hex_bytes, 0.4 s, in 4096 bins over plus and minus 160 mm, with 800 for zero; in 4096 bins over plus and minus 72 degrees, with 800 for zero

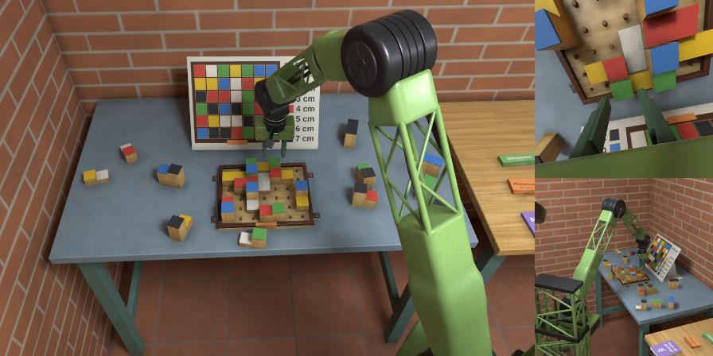R 27 989 968, 0 100 0, -100 0 -4, 44. Base. Camera 1074, 0 75 66, 100 -1 0

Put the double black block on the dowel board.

4B597C5CB7FD7FB8CA85C800800800
